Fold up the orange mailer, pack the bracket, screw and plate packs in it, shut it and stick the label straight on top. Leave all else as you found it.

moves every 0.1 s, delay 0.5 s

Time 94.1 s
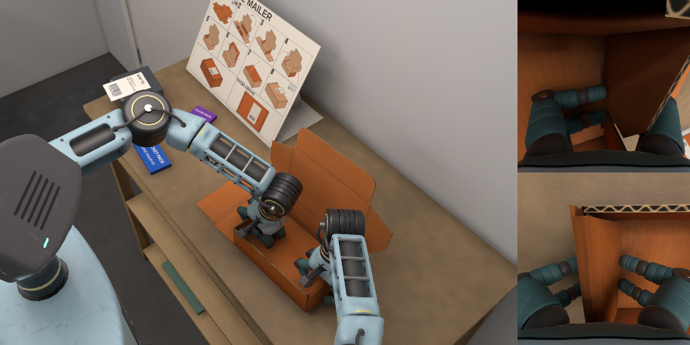C551 R534755375492599492432500573036t519474611i519526611m481527611r481474611e532688305 L498759417476594525435466568000t519508608i519496604m481496604r481508607e445678427

hold
Rt500501499i500497499m500498499r500502499
R501501500499500501500t500506497i500491496m500491496r500509496
R501501499t500509495i500486493m500485493r500514493
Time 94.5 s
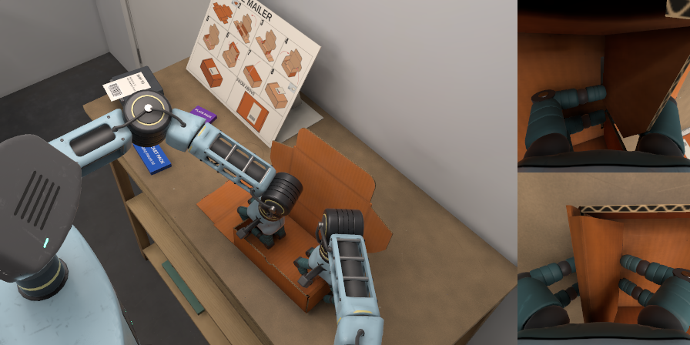C551 R534755375492599493432500573036t519474611i519526611m481527611r481474611e532688304 L498759417477594525435466568000t519508608i519496604m481496604r481508607e445678427

R501501498499500501500t500512493i500482489m500481489r500518489
R500500498499500501500t500505497i500491495m500490495r500509495
R499499499499500502500t500497503i500507505m500506504r500496503
R499499500t500498503i500509508m500508507r500496504
R499500499498500501500i500509507m500508506
R501501498498500501500t500502499i500498500m500498500r500503499
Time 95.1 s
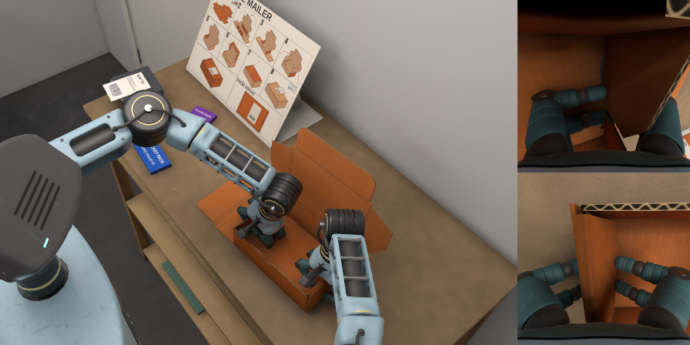C551 R534755375491599492432500573016t519482607i519514605m481515606r481483607e532688304 L498759417476594525435466568000t519508608i519496604m481497604r481508607e445678427

R501501498t500506495i500488492m500488492r500511493
R501502499499500501500t500510492i500482486m500481486r500517487
R500505499i500485488r500514489
R500506500t500507497i500492497m500492497r500511494
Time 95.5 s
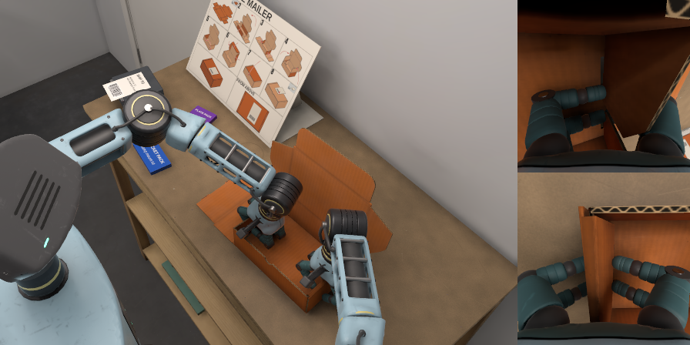C551 R534755374490599491432499573022t519481610i519520610m481520610r481481610e532688304 L498759417476594525435466568000t519508608i519496604m481496604r481508607e445678427

R499508501t500503499i500498502m500498502r500506498e500499503
R499510501t500501500i500500504m500500504r500504500e499502502 Le503503494
R499513501t500500501i500502504m500502504r500502501e499504502
R499513501t500503499i500497499m500496499r500506498e499505502
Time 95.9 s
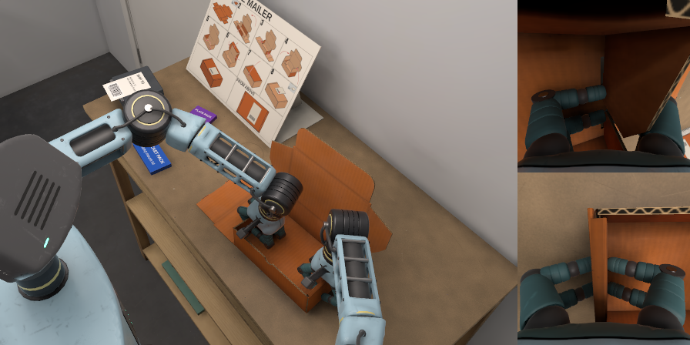C551 R534756373489599490432500573004t519488606i519508603m481508603r481488605e532689304 L498759417477594525435466568000t519508608i519496604m481496604r481508607e445678428

Rt500507495i500490492m500489492r500512492
R499509500t500508494i500487490m500488490r500514490
Rt500507495i500488490m500488489r500513490
R500508500
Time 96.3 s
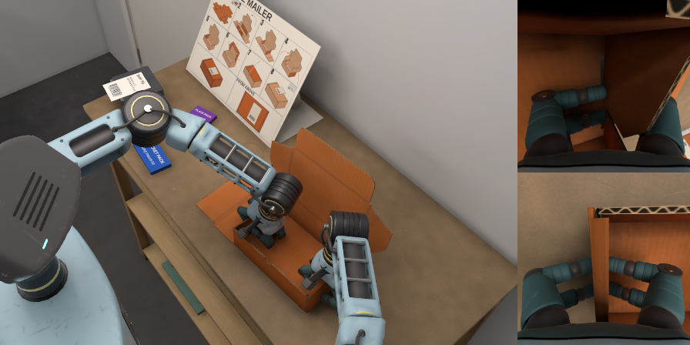C551 R534757373489599490432500573006t519488606i519510607m481510607r481488606e532689305 L498759417476594525435466568000t519508608i519496604m481496604r481508607e445678427

hold
hold
hold
R499510500 L498506501t500494496i500506496m500506496r500491494
R499512500 L498503501t500500499i500500499m500500501r500500501
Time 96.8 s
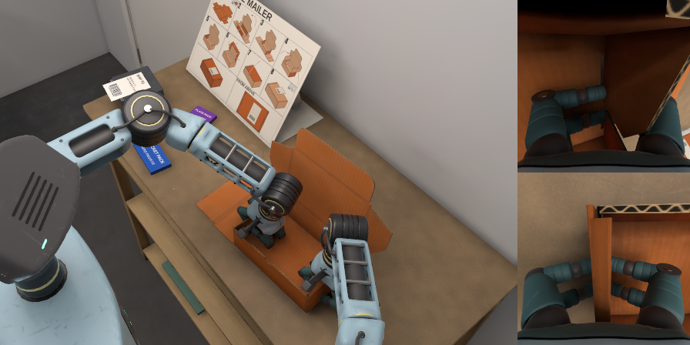C551 R535758373489599491432499573003t519489605i519509606m481509606r481490606e532689304 L498759417477594525435466568000t519508608i519496604m481496604r481508607e445678427

R499515500 L498502501t500502500i500498500m500498500r500502500
R499516500 L498502501500500501500t500501500i500499500m500499500r500501500
R499516500 L499499501496500497500t500502500i500498500m500498500r500502499
L500496500492500493500t500504500i500495501m500495501r500504500
L501492500488500489500t500508500i500489503m500488503r500508500
R499516500t500505497i500491494m500491493r500509494 L502491500488501488500i500490504m500489504
Rt500502499i500497498m500497498r500503498 L502493500491501491500r500504500
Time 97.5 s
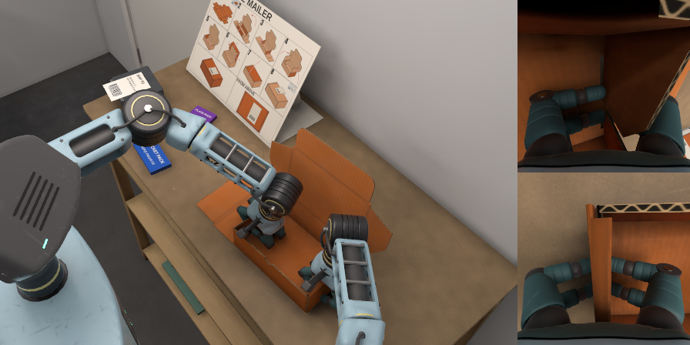C551 R535758373490599492432499573003t519489605i519508606m481509606r481490605e532689304 L498759417476594525435465568000t519510608i519494604m481495604r481511608e445678427

Rt500499500i500501500m500501500r500499500 Lt500501500i500497502
R498516501t500497500i500503500m500503500r500497500 Lt500500501r500500501
Rr500498500 Li500499501
Lm500500501
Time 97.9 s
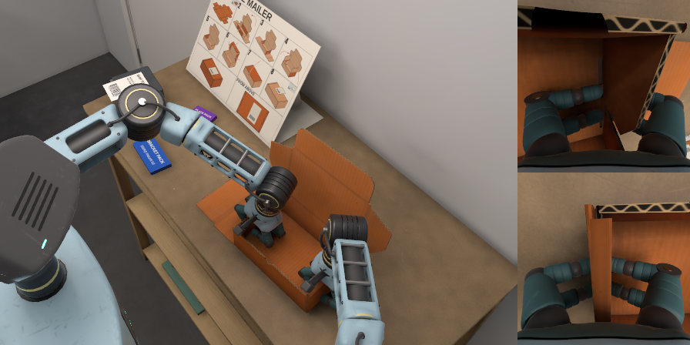C551 R535758373490599492432499573003t519489605i519508606m481509606r481490605e532689304 L498757416486598515433480571015t519517608i519486606m481486607r481517608e439676433

hold
Rr500501500
Rt500501499
hold
